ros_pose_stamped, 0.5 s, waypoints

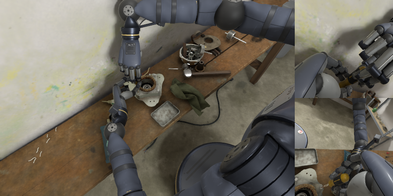R 533 137 193, 3 0 -100, -73 68 -2, 32, tips 15 23 124, 24 70 125, 6 70 125, -10 40 66, -22 39 59. L 537 143 149, 6 -100 -7, -100 -6 -3, 14, tips 14 -29 124, 23 -58 125, 6 -59 125, -10 -43 56, -22 -42 51. Base. Camera 137 405 783, 41 -33 -85, -66 -75 -3
right_pose: {position: {x: 0.5331, y: 0.1368, z: 0.1928}, orientation: {x: -0.400, y: 0.916, z: -0.006, w: 0.012}}
right_gripper: {position: 0.0322}
right_thumb: {thumb_x: 0.0152, thumb_y: 0.0230, thumb_z: 0.1240}
right_index: {index_x: 0.0244, index_y: 0.0700, index_z: 0.1247}
right_middle: {middle_x: 0.0061, middle_y: 0.0703, middle_z: 0.1249}
right_ring: {ring_x: -0.0100, ring_y: 0.0403, ring_z: 0.0661}
right_little: {little_x: -0.0217, little_y: 0.0395, little_z: 0.0594}
left_pose: {position: {x: 0.5366, y: 0.1425, z: 0.1492}, orientation: {x: 0.524, y: -0.511, z: 0.503, w: 0.460}}
left_gripper: {position: 0.0140}
left_thumb: {thumb_x: 0.0145, thumb_y: -0.0295, thumb_z: 0.1240}
left_index: {index_x: 0.0233, index_y: -0.0580, index_z: 0.1253}
left_middle: {middle_x: 0.0061, middle_y: -0.0589, middle_z: 0.1251}
left_ring: {ring_x: -0.0099, ring_y: -0.0426, ring_z: 0.0559}
left_little: {little_x: -0.0220, little_y: -0.0421, little_z: 0.0506}
base: {forward: 0.0000, left: 0.0000, turn_left: 0.000}

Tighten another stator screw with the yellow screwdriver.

right_pose: {position: {x: 0.5332, y: 0.1373, z: 0.1924}, orientation: {x: -0.399, y: 0.917, z: -0.007, w: 0.012}}
right_gripper: {position: 0.0248}
right_thumb: {thumb_x: 0.0152, thumb_y: 0.0270, thumb_z: 0.1240}
right_index: {index_x: 0.0234, index_y: 0.0670, index_z: 0.1247}
right_middle: {middle_x: 0.0061, middle_y: 0.0663, middle_z: 0.1249}
right_ring: {ring_x: -0.0100, ring_y: 0.0404, ring_z: 0.0663}
right_little: {little_x: -0.0214, little_y: 0.0394, little_z: 0.0586}
left_pose: {position: {x: 0.5367, y: 0.1431, z: 0.1488}, orientation: {x: 0.523, y: -0.511, z: 0.503, w: 0.460}}
left_gripper: {position: 0.0002}
left_thumb: {thumb_x: 0.0148, thumb_y: -0.0404, thumb_z: 0.1210}
left_index: {index_x: 0.0232, index_y: -0.0531, index_z: 0.1238}
left_middle: {middle_x: 0.0055, middle_y: -0.0532, middle_z: 0.1229}
left_ring: {ring_x: -0.0104, ring_y: -0.0420, ring_z: 0.0566}
left_little: {little_x: -0.0216, little_y: -0.0421, little_z: 0.0505}
base: {forward: 0.0000, left: 0.0001, turn_left: 0.000}
